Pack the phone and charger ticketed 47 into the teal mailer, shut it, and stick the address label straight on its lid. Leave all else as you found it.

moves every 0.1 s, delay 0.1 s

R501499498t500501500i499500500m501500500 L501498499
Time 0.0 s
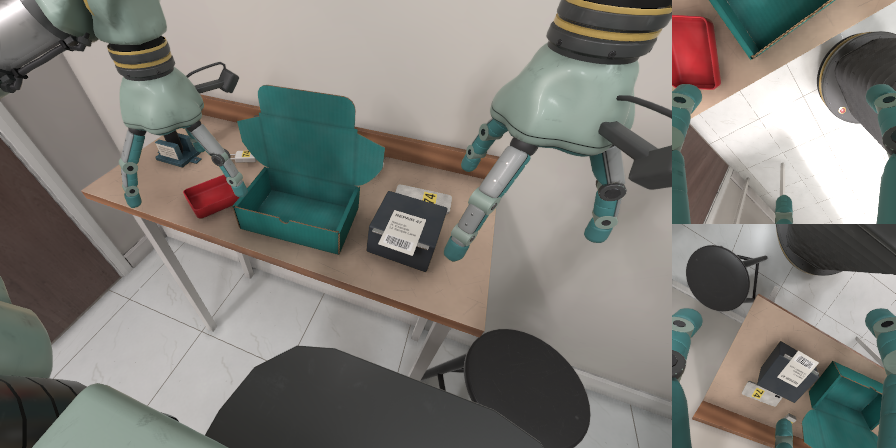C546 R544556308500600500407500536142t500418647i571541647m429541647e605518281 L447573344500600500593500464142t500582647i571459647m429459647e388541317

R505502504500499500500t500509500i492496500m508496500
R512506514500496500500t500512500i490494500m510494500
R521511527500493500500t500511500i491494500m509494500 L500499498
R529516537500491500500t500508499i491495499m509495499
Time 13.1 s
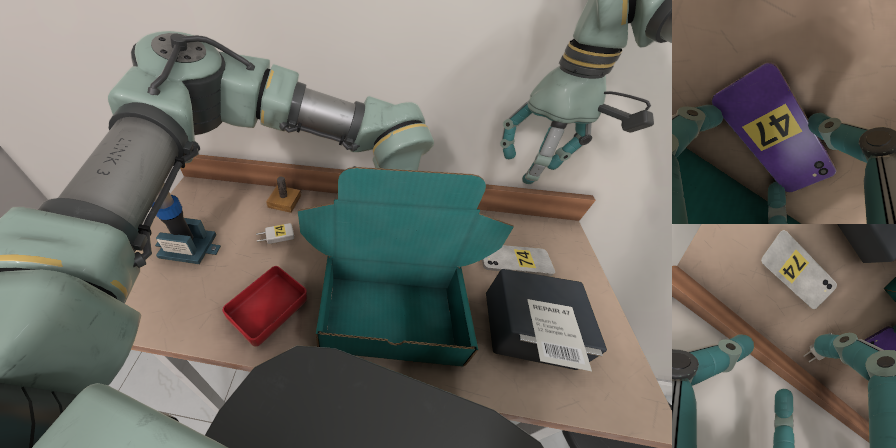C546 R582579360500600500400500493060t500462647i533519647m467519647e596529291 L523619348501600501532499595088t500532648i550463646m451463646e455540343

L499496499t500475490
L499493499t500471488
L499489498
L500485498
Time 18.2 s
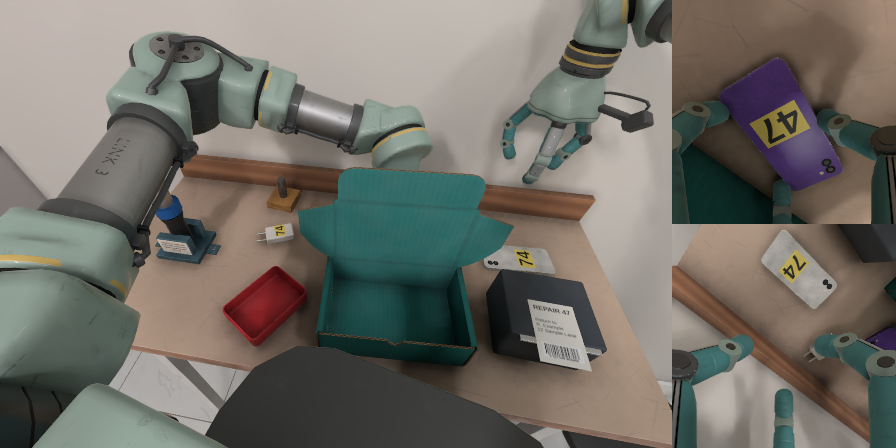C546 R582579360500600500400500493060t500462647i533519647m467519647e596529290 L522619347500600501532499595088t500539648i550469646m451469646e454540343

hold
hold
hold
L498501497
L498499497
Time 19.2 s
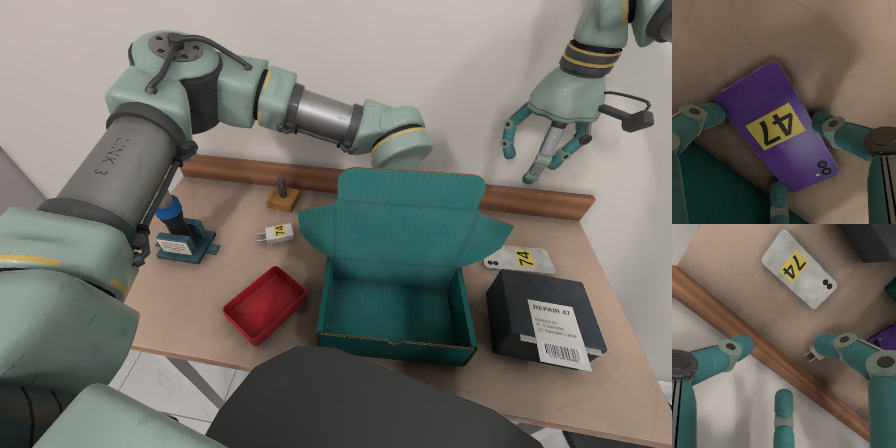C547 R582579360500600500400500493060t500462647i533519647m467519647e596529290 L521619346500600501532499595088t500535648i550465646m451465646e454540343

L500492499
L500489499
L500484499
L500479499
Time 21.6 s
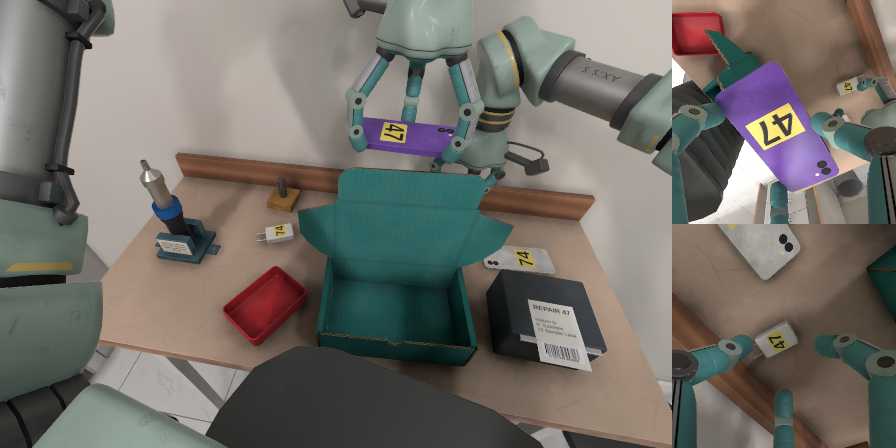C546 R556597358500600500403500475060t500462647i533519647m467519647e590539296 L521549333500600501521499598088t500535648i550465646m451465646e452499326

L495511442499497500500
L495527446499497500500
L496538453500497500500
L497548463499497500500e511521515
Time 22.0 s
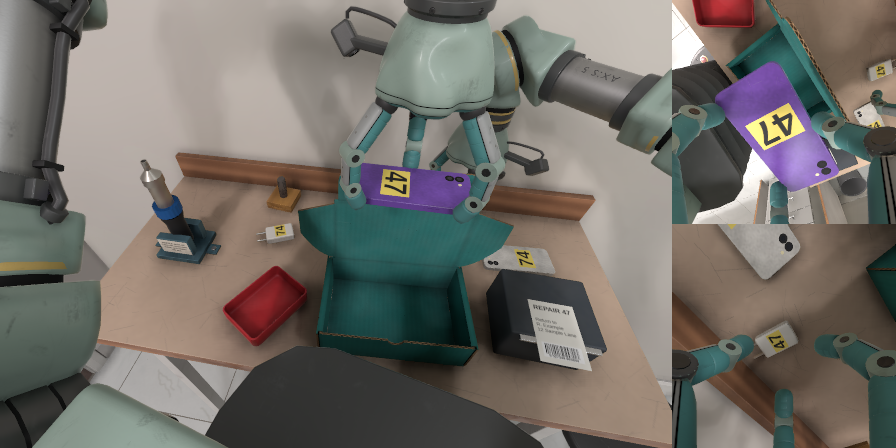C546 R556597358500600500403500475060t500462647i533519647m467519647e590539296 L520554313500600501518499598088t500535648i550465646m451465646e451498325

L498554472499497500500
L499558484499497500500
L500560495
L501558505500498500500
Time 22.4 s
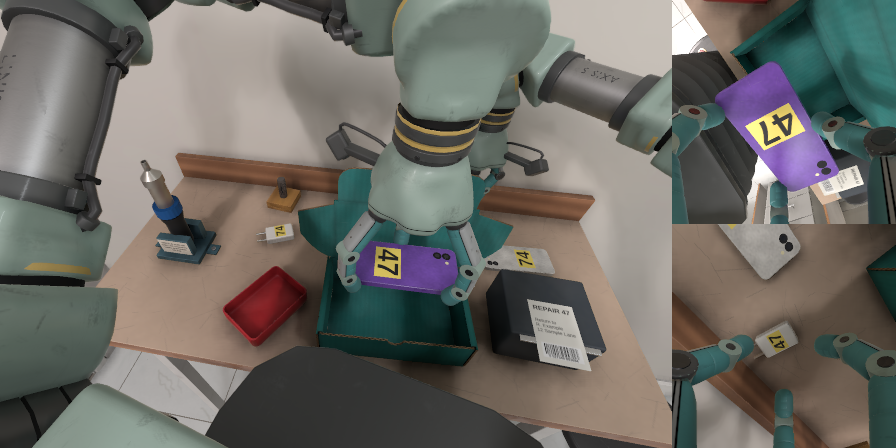C546 R556598358500600500403500475060t500462647i533519647m467519647e590540296 L519575304500600500514500599088t500535648i550465646m451465646e455506331

L502554511500497500500
L502542512
L501528509
L500513504
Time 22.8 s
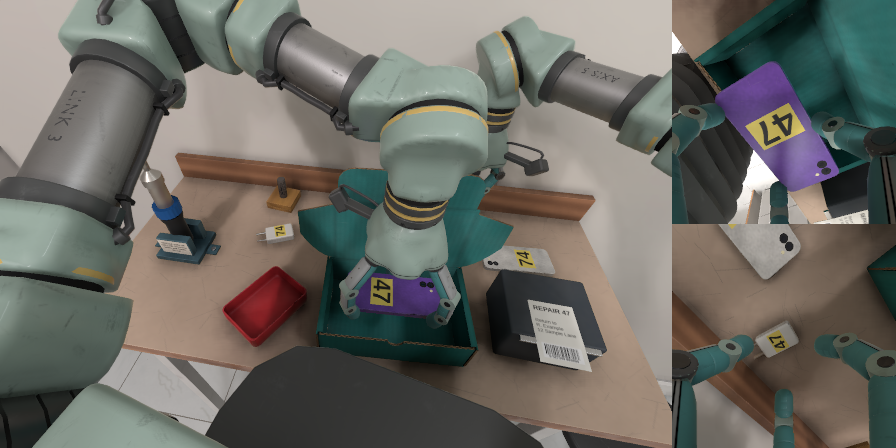C547 R556598358500600500403500475060t500462647i533519647m467519647e590540296 L520594307500600500511500599088t500535648i550465646m451465646e458519337

hold
L500499499500500500500
hold
hold
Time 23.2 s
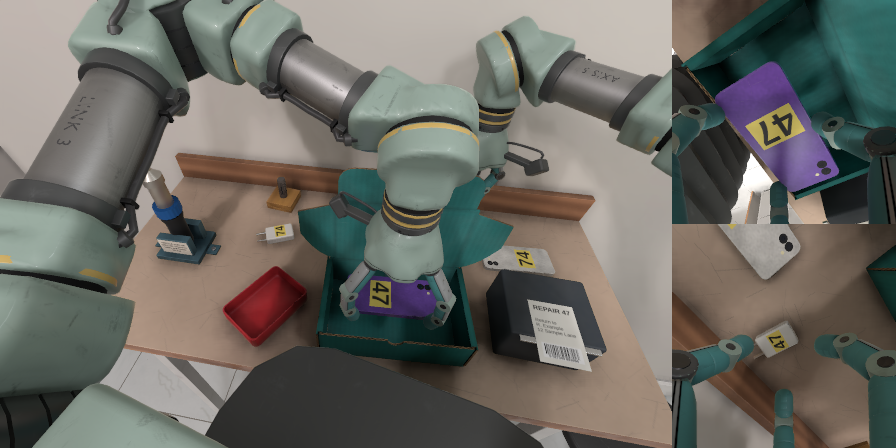C546 R556598358500600500403500475060t500462647i533519647m467519647e590540296 L520596308500600500511500599088t500535648i550465646m451465646e459522338

hold
hold
R499508500 L500510500
R497518502 L501522500
R496530504501501500500 L500536500
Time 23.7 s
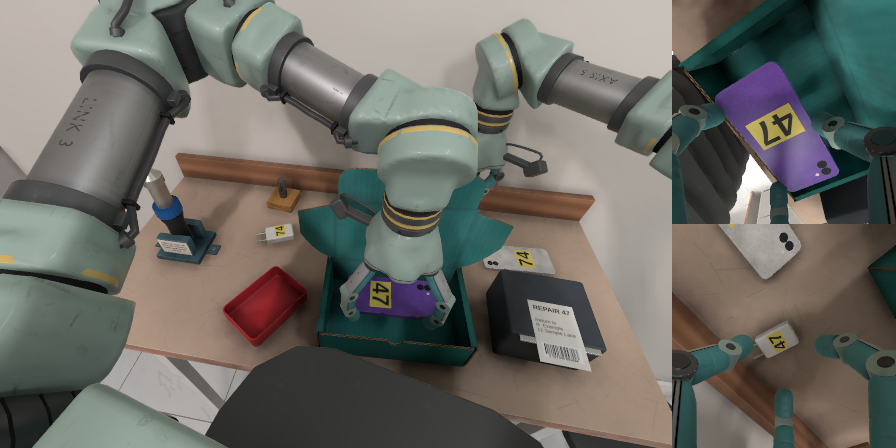C546 R556599358500600500403500475060t500462647i533519647m467519647e590540296 L520599309500600500511500599088t500535648i550465646m451465646e459522338

R495534505 L501540500
R496531504 L500538499
R497523502 L500530499
R499517500 L500521498
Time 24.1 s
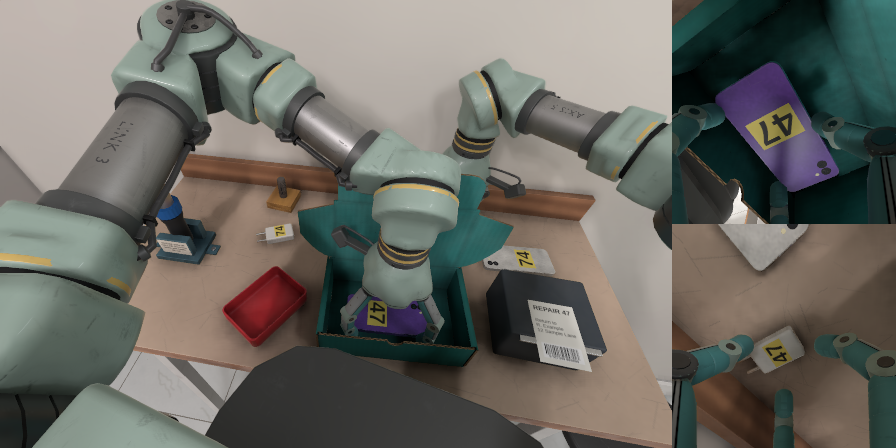C547 R554611360500600500403500476060t500462647i533519647m467519647e588548297 L520613309500600500511500599088t500535648i550465646m451465646e461532341

R500515499 L500514498
R500514498 L500507498
R500512498
R500507499
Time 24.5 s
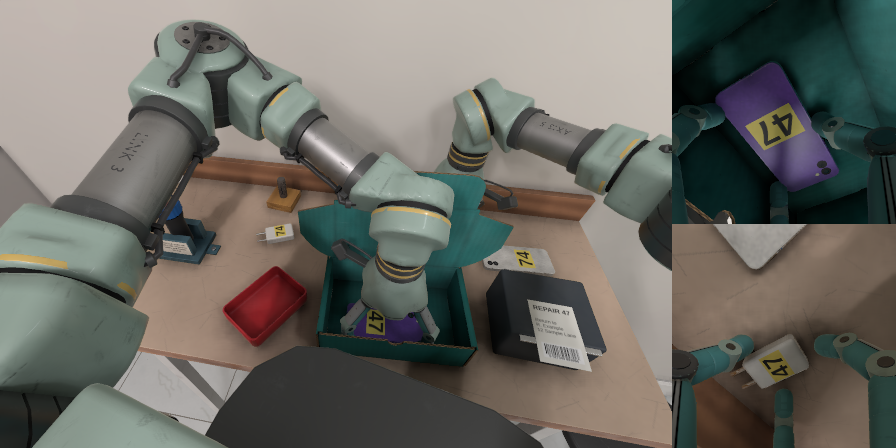C546 R554617360500600500403500476060t500462647i533519647m467519647e588552298 L520619309500600500511500599088t500535648i550465646m451465646e463537342

R500502499
hold
hold
Rt500504500i496498500m504498500 L500499499t500491498i499504500m501504500
Rt500512500i490494500m510494500 Lt500497499i500502500m500501500
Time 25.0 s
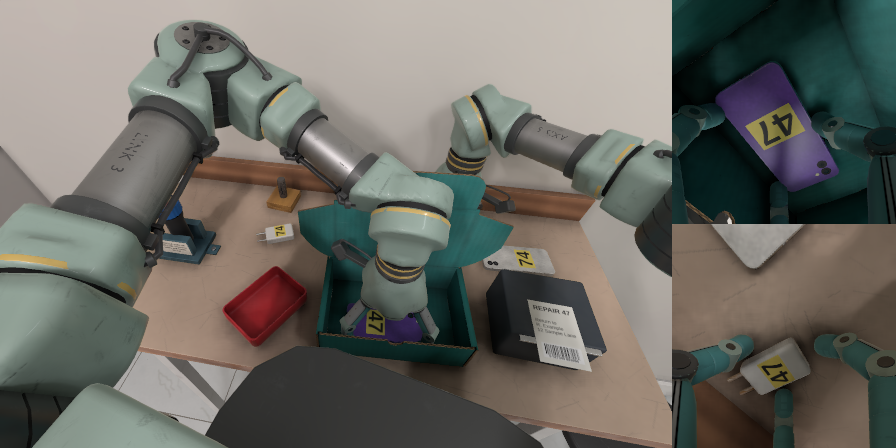C546 R554619360500600500403500476060t500462647i533519647m467519647e588553298 L520619309500600500511500599088t500535648i550465646m451465646e463537342

Rt500507499i491495498m509495498 Lt500501500i501500500m499500500
Rt500502500i498499500m502499500 Lt500503500i502499500m498499500
Rt500502499i498499499m502499499 Lt500503500i503499500m496499500
Rt500513496i487492495m514492495 Lt500504500i505498500m495498500
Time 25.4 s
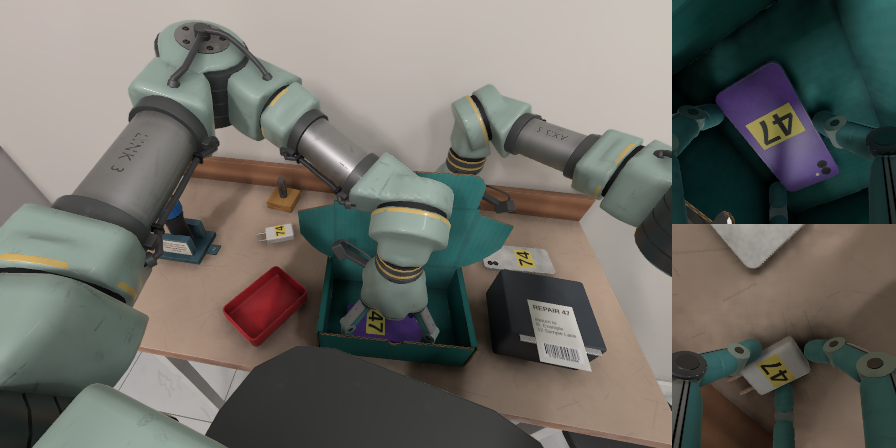C546 R554619360500600500403500476044t500470646i526515646m474515646e588553298 L520619309500600500511500599093t500538648i551464646m449463646e463537342

Rt500522491i475485487m526485487 Lt500518499i509498500m490498500
Rt500525489i472484483m530482482 Lt500520499i507501500m493501500
Rt500523489i475486485m527482483 Lt500515499i503503500m497503500
Rt500521490i477488487m525483485 Li498505500m502505500
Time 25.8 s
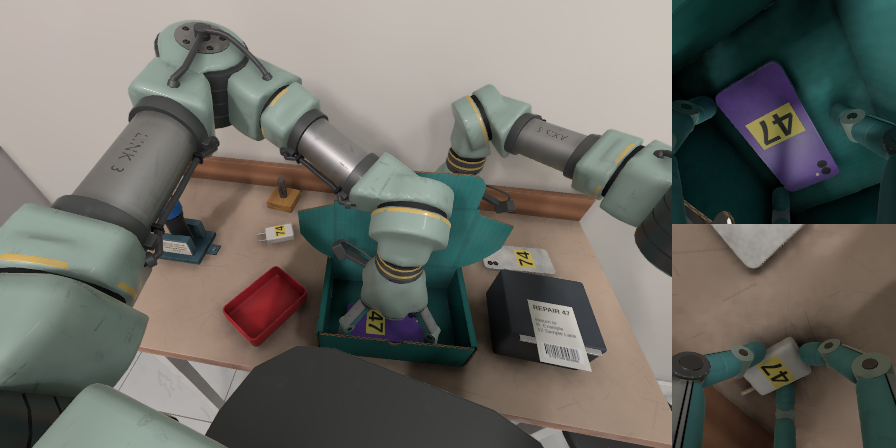C546 R554619360500600500403500476034t500474645i521511644m478514645e588553298 L520619309500600500511500599113t500555647i558463646m441463646e463537342

Rt500519492i479489489m522484487 L500497499t500501500i496504500m503504500
Rt500518492i480489490m521484488 L500486499e498489498
Rt500517493i481490491 L500473500m502502500e495479496
Ri482490491m520485489 L500457499i499502500
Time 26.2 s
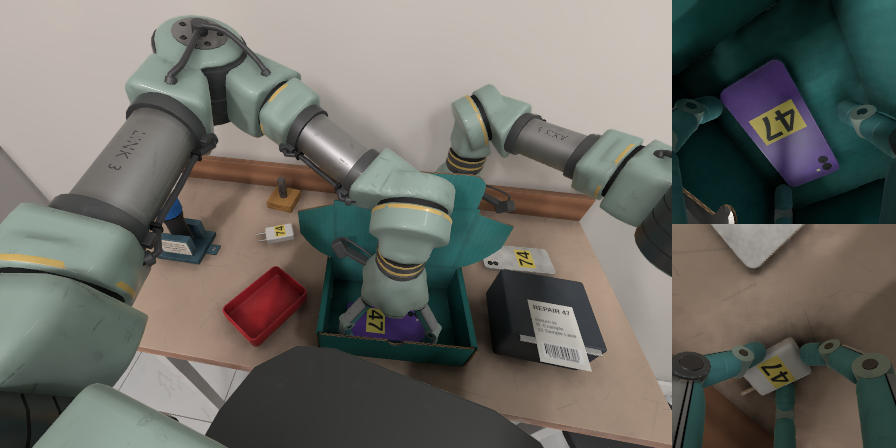C547 R554619360500600500403500476035t500474645i521512644m478514645e588553298 L520616309500600500511500599109t500557647i555467646m444467646e463536342

L497449498i498502500m503502500
R500496498t500517493m519485489 L485447496500504500500i496503500m505503500
R500493498i483491492 L471452494500508500500i495503501m506504501
R500487499t500516493m518485490 L459456493500513500500
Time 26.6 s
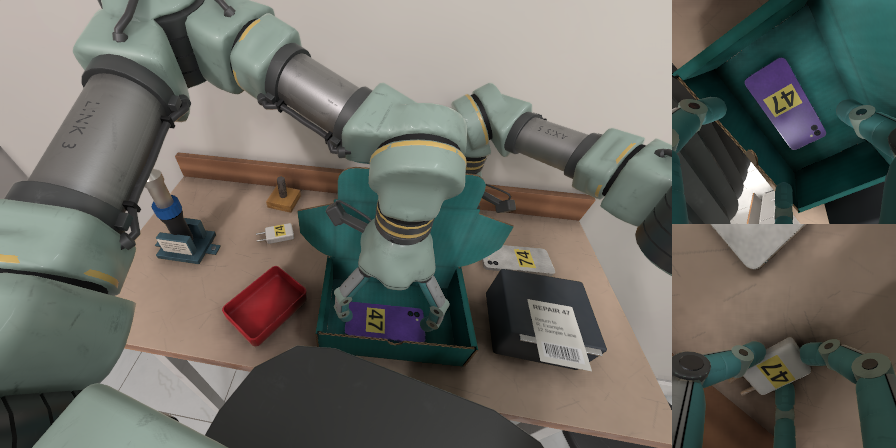C546 R554618360500600500403500476035t500474646i521512644m478514645e587553298 L517598308500600500514500599103t500557647i553470646m447469646e458524339

R499481499 L454458494499515500500m502502500
R499476499 L452459498499515501500i499501500
R500475498 L453459502499515501500
R500482498 L455459511499516501500
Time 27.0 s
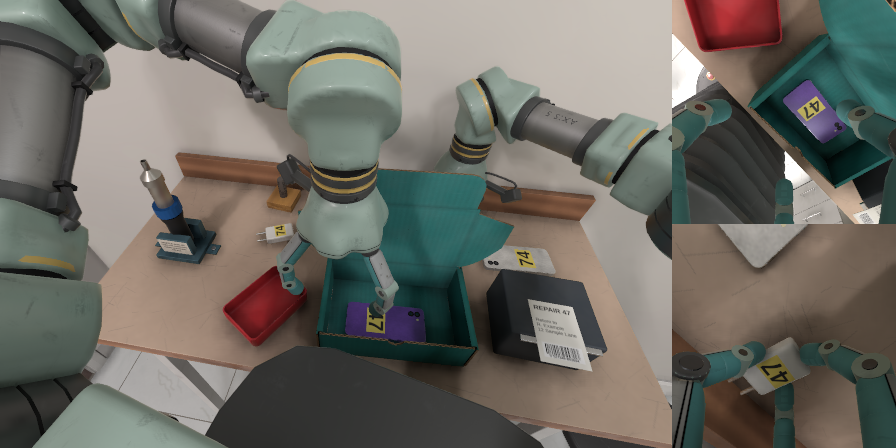C546 R554612360500600500403500476035t500474646i520512644m477514645e588549298 L500583307500600500531500595099t500558647i550471647m451472647e439514334

L460462521499516501500
L471472537499516501500
R501499499 L485485549500516501500
L501499554500516501500e500503502
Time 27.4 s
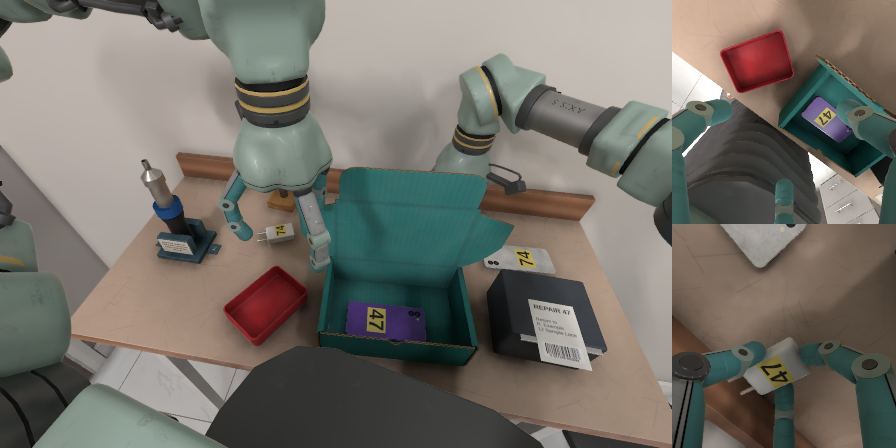C546 R555609361500600501403500476035t500474646i520512644m477514645e588547298 L486570320500600498552502585098t500557647i549472647m450472647e417511326

L513508551500515501500
L516511539501512501500
L514509525501508501500
Ri484492493m518484490 L508504511
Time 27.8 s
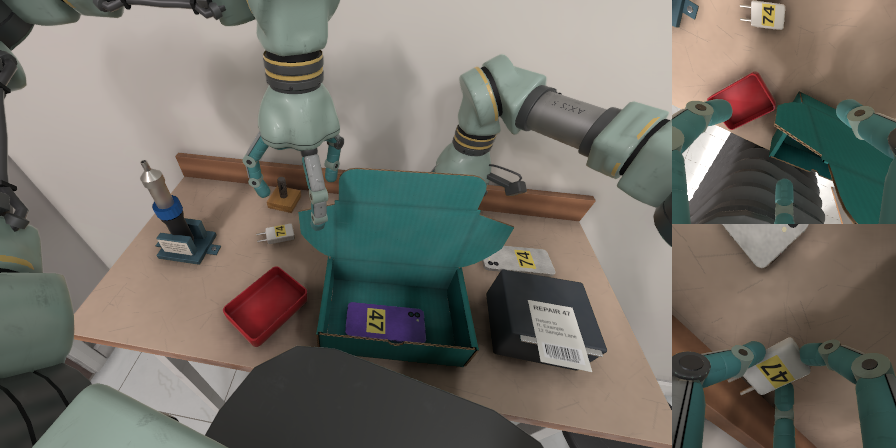C547 R555609360500600500403500476035t500474646i520512644m477514645e588547298 L490573334499600497564503577098t500557647i549472647m450472647e420512328

L503501503
hold
hold
Rt500516494i486491494m518485490
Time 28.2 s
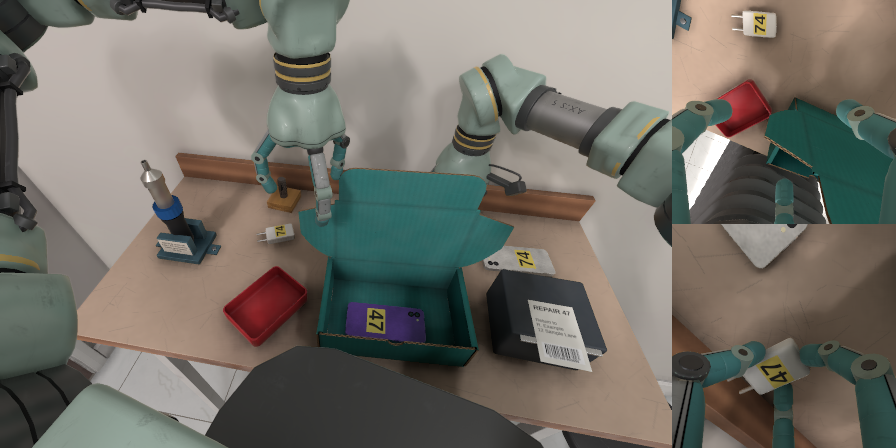C546 R554609360500600500403500476035t500473646i520512645m476513646e588547298 L491574336498600498566503576098t500557647i549472647m450472647e422513329

hold
hold
Rt500515494i488492494m517486491 L502498498
R502498498t500512495i492494496m513489493
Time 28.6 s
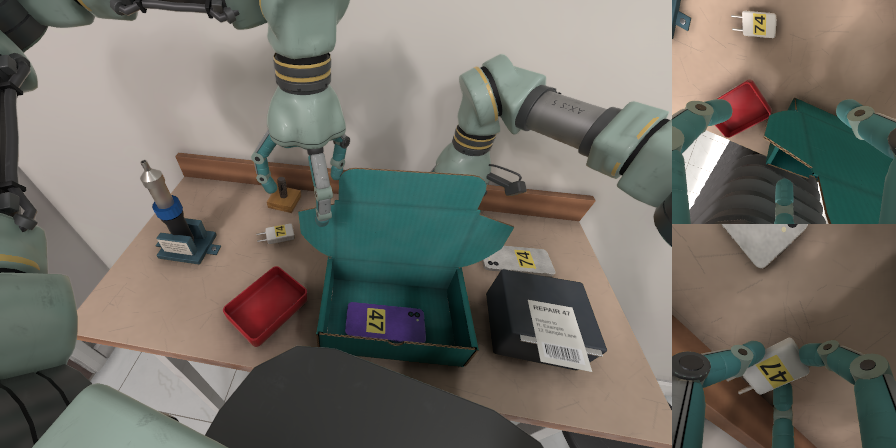C546 R554609360500600500403500476035t500473646i520512645m476512646e588547298 L491574336498600498565503576098t500557647i549472647m450472647e422513329

Rt500509497i496497498m510491495 L502498498
Rt500510496i494496497m511490494
Rt500513495i491494496m513488493
R500499499t499515494i488493494m516487491
Ri488492494
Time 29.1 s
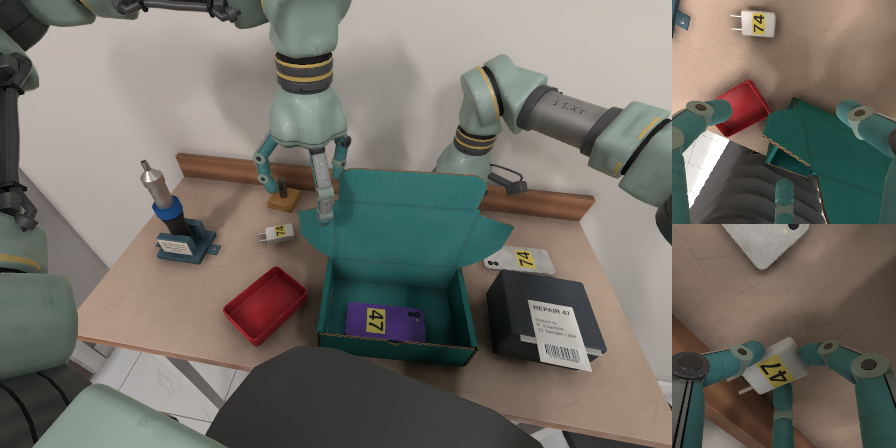C546 R555609360500600500403500476036t500472646i520512645m476513646e588547298 L491574336498600498565502576098t500557647i549472647m450472647e423513329

R505496495500498500500
R513491487500495500500m517487491
R524485477500490501500
R533481467500486501500
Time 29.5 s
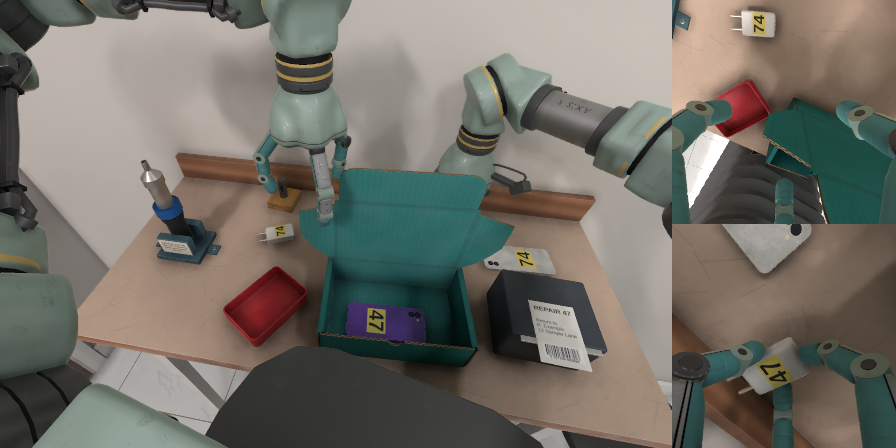C547 R557608359500600500404500474035t500473646i520511645m476512646e591546296 L492574336498600498565502576098t500557647i549472647m450472647e423513329

R539480459500482500500t499516494
R541480455500481500500
R539482452500481500500
R535484450499481500500
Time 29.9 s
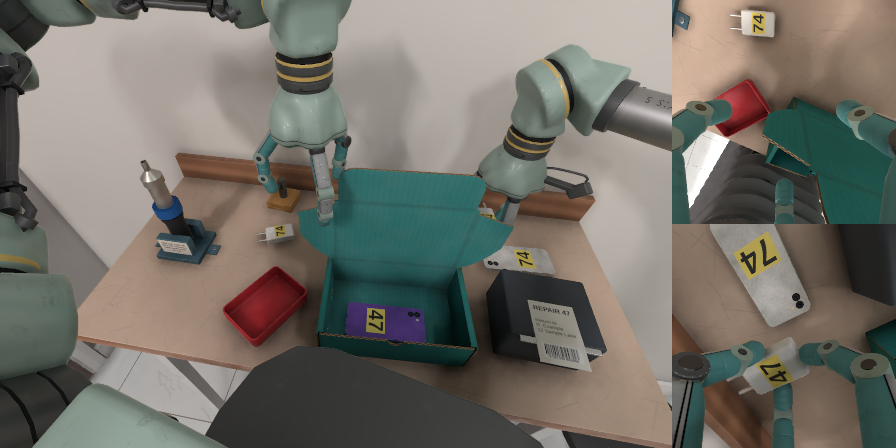C546 R569601346500600501411500454035t500473646i520511645m477513646e607540286 L491574336498600498565502576098t500557647i549472647m450472647e422513329

R528486446499481500500
R518488443499480500500t499516494i489493495
R502490443500480500500e526497466
R483494446500480500500e515500479
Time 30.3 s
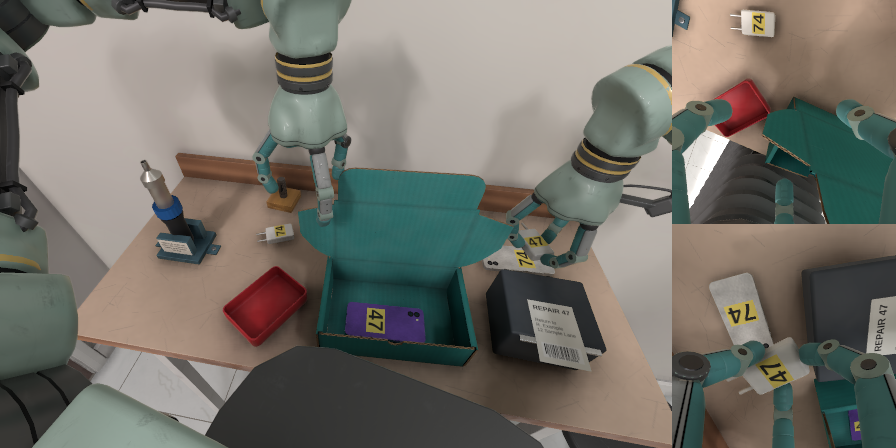C546 R581596327500600501425500434035t500473646i520511645m477513646e623536270 L491574336498600498565503576098t500557647i549472647m450472647e422513329

R465497454499481500500
R452499464499481500500i490493495
R444500474499481500500
R440502482499481500500
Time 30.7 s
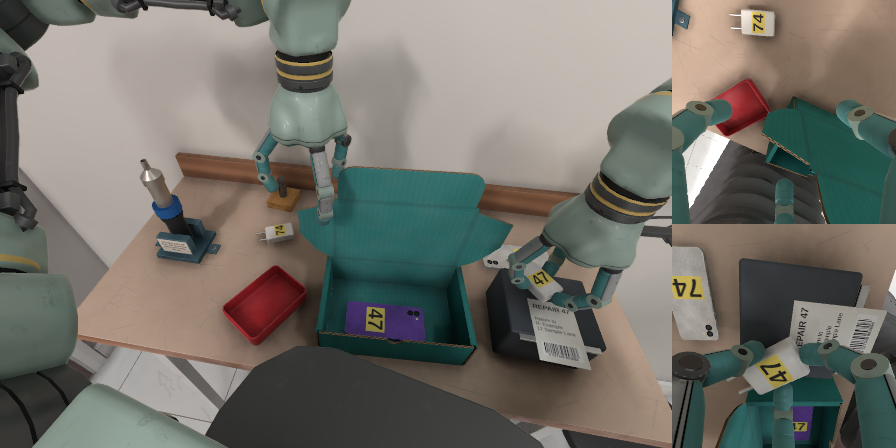C546 R571595309500600501444500417035t500473646i520511645m477513646e626535266 L491574337498600498565503576098t500557647i549472647m450472647e422513330

R438502489500481500500
R437502494500481500500t499515494i491493496m516486491
R438501500500481501500
R441500506500482501500
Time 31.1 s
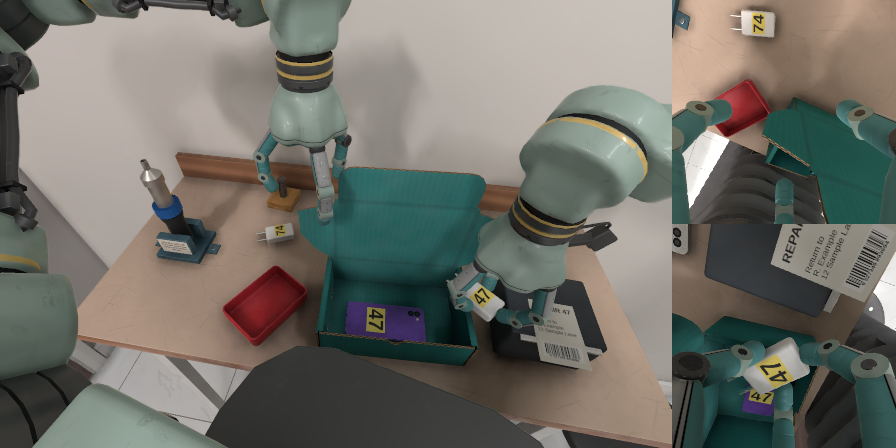C546 R548596304500600500466501406035t500473646i520511645m477513646e613535280 L492574337498600498565503576098t500557647i549472647m450472647e423513329

R450500509500484501500
R463500508500488500500
R479499505500493500500
R491499501
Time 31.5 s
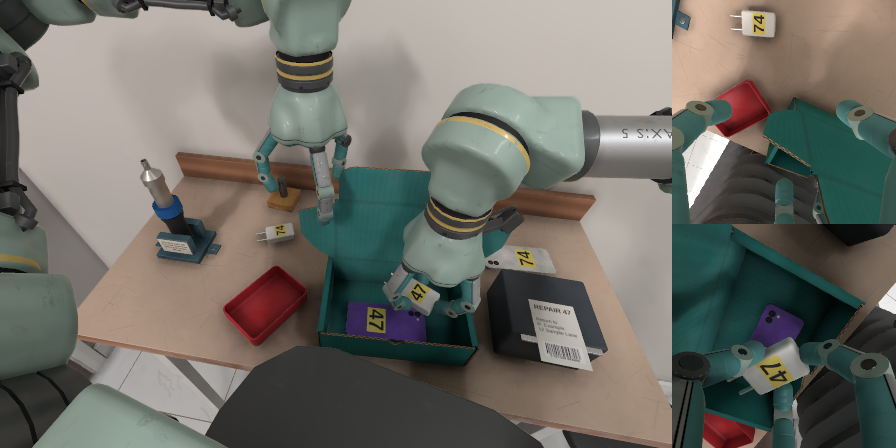C546 R529596307500600500486500401035t500473646i520511645m477513646e597534291 L492574336498600498565503576098t500557647i549472647m450472647e423513329

hold
hold
R501499499500500501500
hold
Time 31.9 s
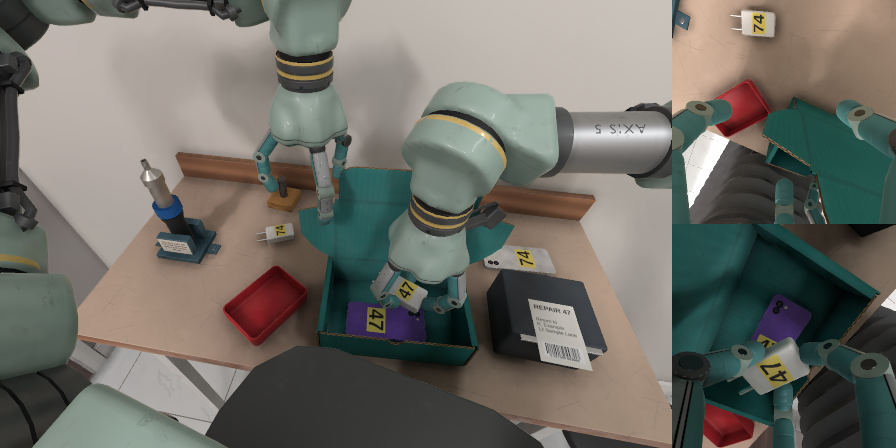C546 R527596308500600500489500401035t500473646i520511645m477513646e595534293 L492574336498600498565502576098t500557647i549472647m450472647e423513329

hold
R501508499
R502519499501499500500t499516494i492494497
R502531498
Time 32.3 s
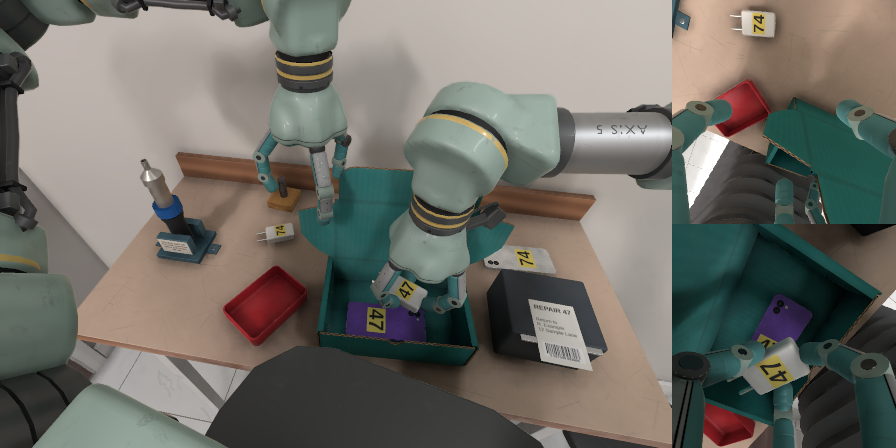C546 R527597308499600500489500401035t500473646i520511645m477513646e595535293 L492574336498600498565502576098t500557647i549472647m450472647e423513329

R501536498
R500533499t499514494i492494496
R500526499500500500500t499514494m514487492
R500518499
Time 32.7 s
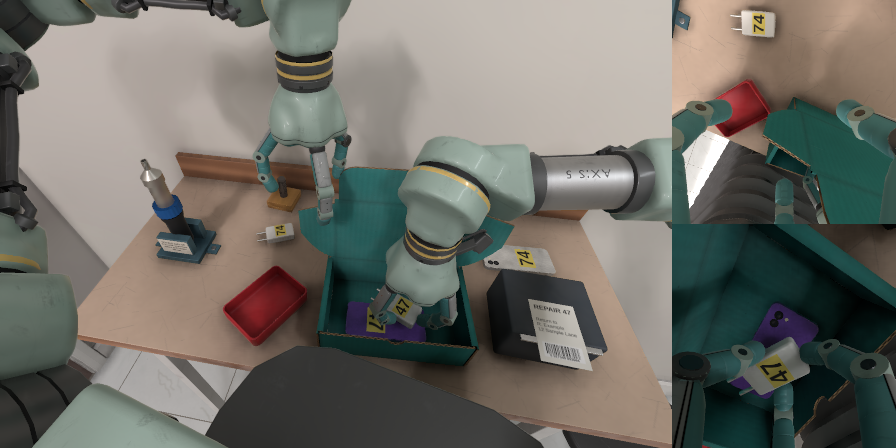C546 R527609308499600500490500401036t500473646i521511645m477513646e595543294 L492574336498600498565503576098t500557647i549472647m450472647e423513329

R501512498t499515494m516486491
R501506498t499516493
hold
R500499499
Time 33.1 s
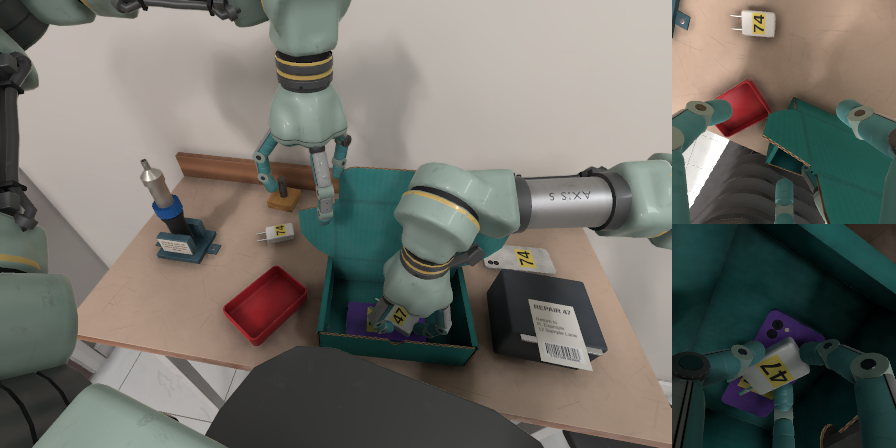C546 R527615308500600500489500401036t500473646i521511645m477513645e595547295 L492574336498600498565502576098t500557647i549472647m450472647e423513329

R500499499t499516494i491494496m517485491
hold
Rt499516494i490493496m517484490
Rt499515494i491493496m517485491
Rt499508497i495497498m509492496 L506498497t500492500i493504500m508504500
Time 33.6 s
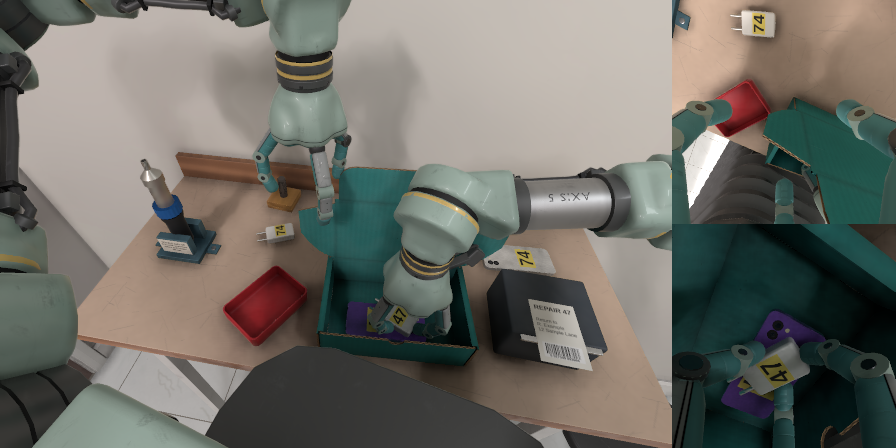C546 R527615308500600500489500401035t500473646i521511645m477513645e595547295 L492574336498600498565502576098t500557647i549472647m450472647e423513329

Rt500501500i500501500m500500501 L517496495t500489500i490506500m511506500
Rt500499500i501501500m499501500 L525496494t500490500i490506500m511506500
Rt500498500i502501500m498501500 L526499496t500493500i490506500m511506500
R501493499t500496500i503502500m497501499 L520501498t500490500i496502500m504502500
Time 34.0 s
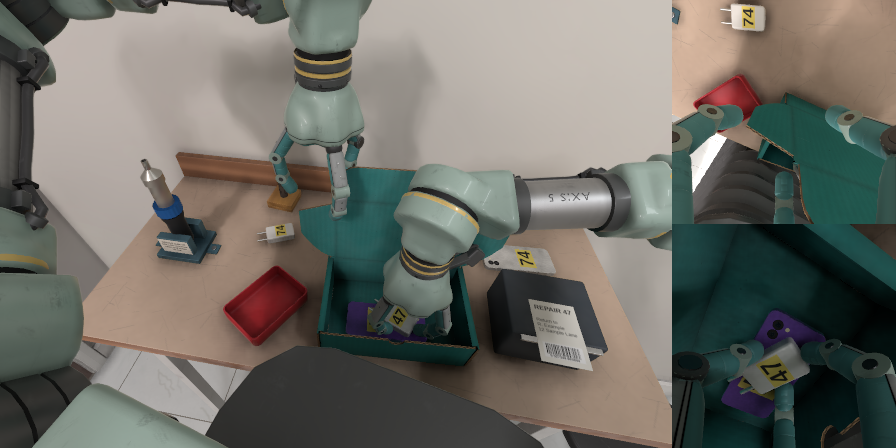C546 R527615308500600500490500401039t500471646i522513646m475515646e595547295 L498573335498600498566502576077t500547647i540477647m461477647e428512330

R500481499t500492500i509505501m493503500 Lt500496500i495502500m504502500
R500467499t500492500i509505501m493504500 Lt500495500i496502500m503502500
R501454498t500495500 Lt500497499i494503499m506503499
R510450495500497500500i504503500 L500499498t500489497i486508496m514508496
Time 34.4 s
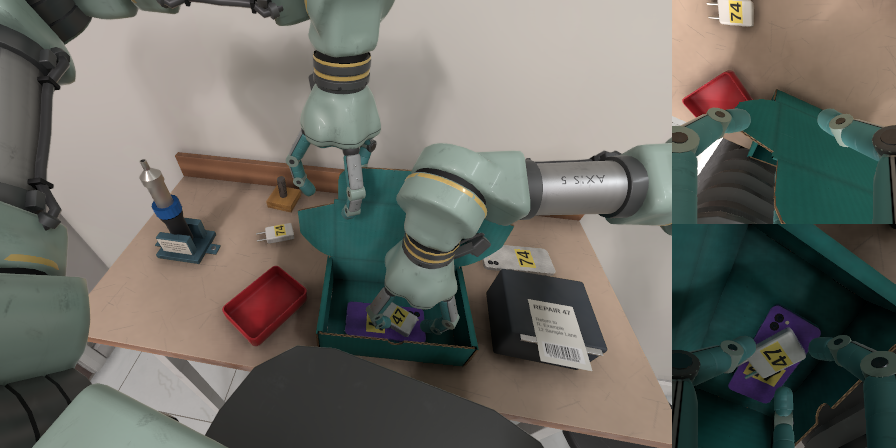C546 R527608308500600500490500401055t500463646i530517646m469517646e595543294 L501574335498600498565503576064t500540647i535480647m466480647e432512332

R525454492500492500500 Lt500496499i496503499m504502499
R539460489499488500500 Lt500501501i503499501m497498501
R547463488499486500500
R549464492499485499500i501500500
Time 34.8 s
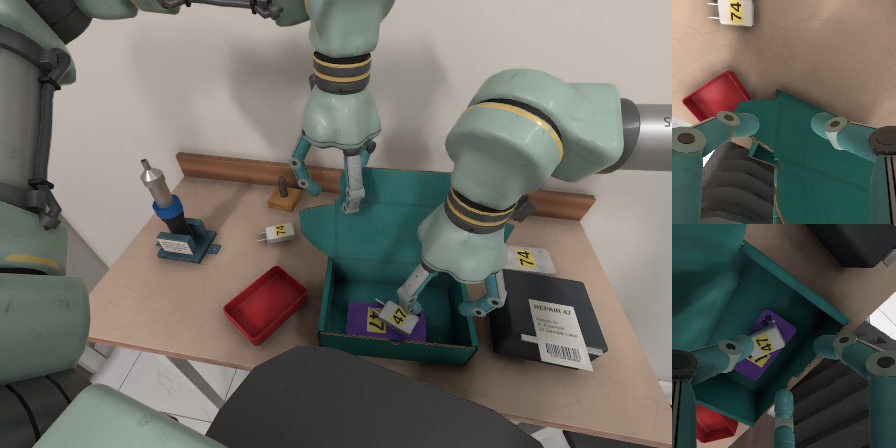C546 R537591305499600500500500400059t500463646i532519646m467519646e602531287 L501574335498600498565502576054t500536646i530483646m470483646e432512332

R548463497499485499500
R543462507499485499500
R537461518499485500500
R524465532499484500500
